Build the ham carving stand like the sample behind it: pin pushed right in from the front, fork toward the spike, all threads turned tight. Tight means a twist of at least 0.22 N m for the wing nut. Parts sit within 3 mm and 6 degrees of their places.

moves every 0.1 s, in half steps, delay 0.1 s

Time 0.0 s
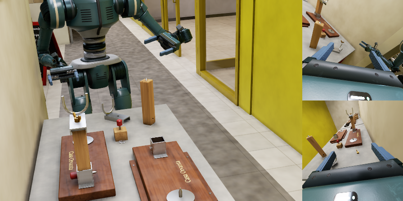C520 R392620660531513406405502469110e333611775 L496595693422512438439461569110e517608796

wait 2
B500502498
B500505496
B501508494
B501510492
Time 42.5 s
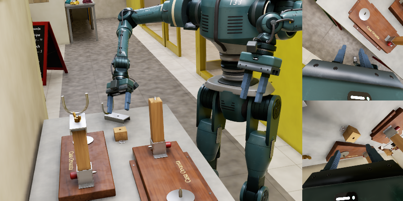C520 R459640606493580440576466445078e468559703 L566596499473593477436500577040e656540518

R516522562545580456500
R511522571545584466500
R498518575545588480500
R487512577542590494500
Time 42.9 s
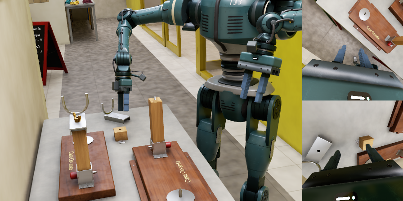C520 R462645619494596473521475405078e468561702 L566596499473593477436500577040e656540518

R477506577536590505500
R471500574532588514500
R474498558523570519500
R480496539515550517500
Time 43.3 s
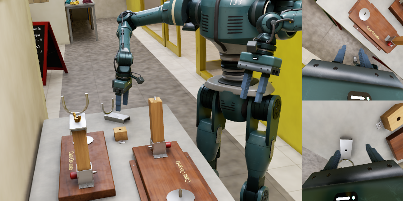C520 R457645636481598508456499410078e467563701 L566596499473593477436500577040e656540518

R489496524508530510500
R493498513505514505500
hold
R500500500500502500500
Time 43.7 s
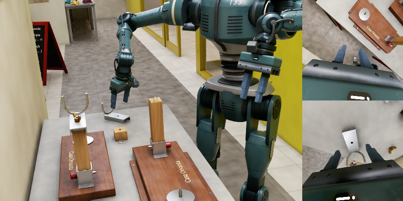C520 R455645639477596515444500417078e467564700 L566596499473593477436500577040e656540518

hold
hold
hold
R495516505500500500490
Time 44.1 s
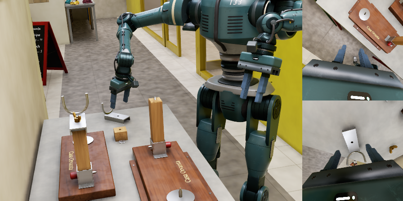C520 R455645639478596515443500418078e467564700 L566596499473593477436500577040e656540518

R490534508
R488554512502500500500
R488562512
R485562513
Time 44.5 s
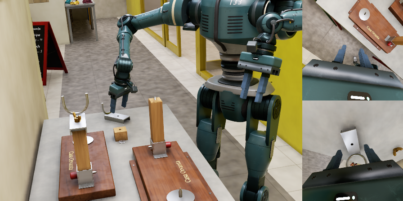C520 R453654641478596516443500418068e468568700 L566596499473593477436500577040e656540518

R488552510e500516492
R491534506
R496520501
R498508502
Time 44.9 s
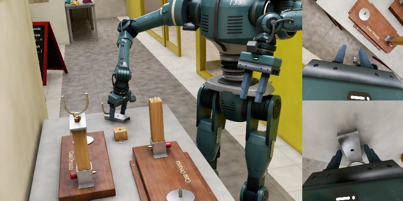C520 R451663643478596516443500418068e468571698 L566596499473593477436500577040e656540518

hold
hold
R500500500500500500460
R500500500500500500460
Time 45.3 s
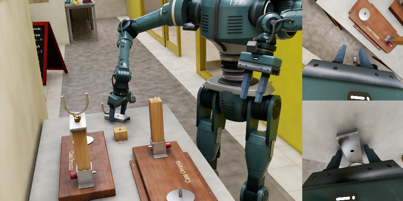C520 R451663643478596516443500418065e468571698 L566596499473593477436500577040e656540518

R500500500500500500460
R500500500500500500460
R500500500500500500460
R500500500500500500490
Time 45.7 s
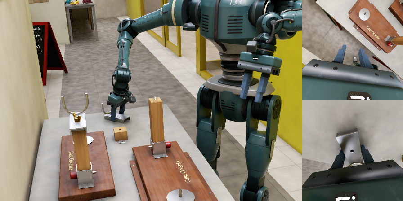C520 R451663643478596516443500418048e468571698 L566596499473593477436500577040e656540518

R500500500500500500490
R500500500500500500490
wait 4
R502478498
R503452494500498500500
R507422477500486502500
R516406458500470500500
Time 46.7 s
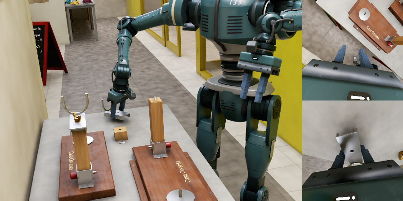C520 R451654641477596515447500415048e468567699 L566596499473593477436500577040e656540518

R526408442500454500500
R528416430500442500500
R531426423500434500500
R534430419500432500500
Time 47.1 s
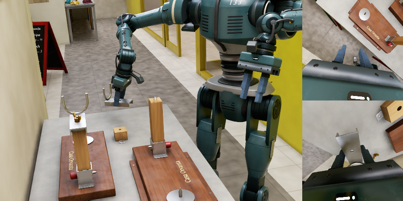C520 R458635625473596503490500401048e466565697 L566596499473593477436500577040e656540518

R536434417500432500500
R537436416500432500500
R539440414500432500500
R540442412500434500500
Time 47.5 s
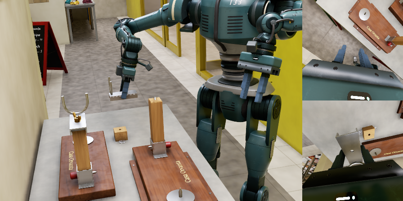C520 R465623610474596492532500405048e463571688 L566596499473593477436500577040e656540518

R542444410500434500500e480520425
R542446410500432500500
R542448410498432502500
R544448409498432500500
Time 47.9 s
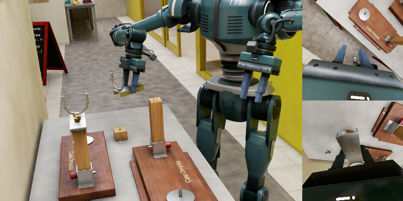C520 R474612591481596480573500432048e459575671 L566596499473593477436500576040e656540518

R544452409500434500500
R546454409500434500500
R546456409498434500500
R546458409498434500500
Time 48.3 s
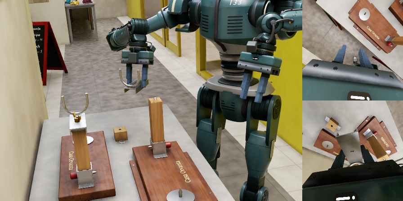C520 R483603572493596474596500473048e459575651 L566596499473593477436500576040e656540518

R547460405498434500500
R549466406498440502500
R549478404498456502500
R547490407498470500500
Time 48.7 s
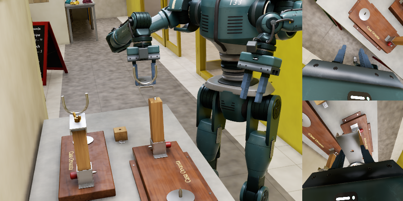C520 R493596552504596473599500515048e463572631 L566596499473593477436500576040e656540518

R531510435498486500500
R515524466
R504524491
R500514498
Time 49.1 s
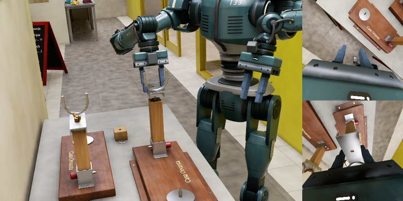C520 R497600543506596473598500521048e467573623 L566596499473593477436500577040e656540518

R500504500500500500500
hold
R500498502
hold
hold
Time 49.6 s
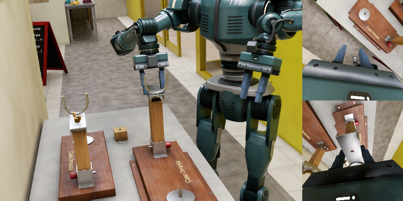C520 R497601543506596473598500521048e467573623 L566596499473593477436500577040e656540518

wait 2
R503510496
R505520495500498500500
R505524497
R502520498
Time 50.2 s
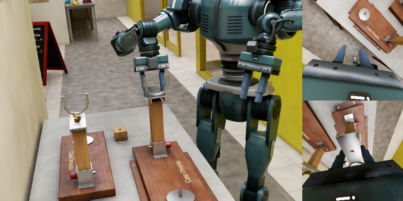C520 R498604542506596474598500522048e468575623 L566596499473593477436500577040e656540518

R500520500
R500520500
R500516500
R500512500
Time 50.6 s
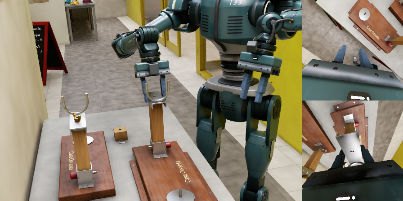C520 R498608542506596474598500522048e468577624 L566596499473593477436500577040e656540518

R500504500498500500500
hold
hold
hold
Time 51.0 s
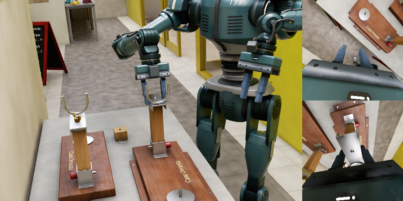C520 R498609542506596473598500522048e468577624 L566596499473593477436500577040e656540518

hold
hold
hold
R500504500500500500520
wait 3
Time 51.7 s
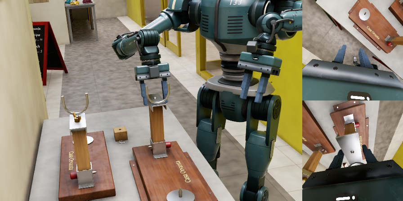C520 R498610542506596473598501522068e468577624 L566596499473593477436500577040e656540518

hold
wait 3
R499478506e491484502
R495456515
R480438529
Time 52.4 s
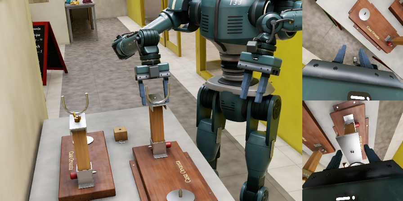C520 R498607543506596473598500522068e467574625 L566596499473593477436500577040e656540518

R465436544502498500500
R439456560504494503500
R421482572506490503500
R412506576507488503500
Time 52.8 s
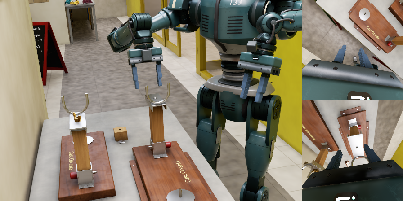C520 R489596553505597475597501525068e461570635 L566596499473593477436500577040e656540518

R410518574509488504476
R409528570509488504500
R409532570507488505500
R411536568507488505500
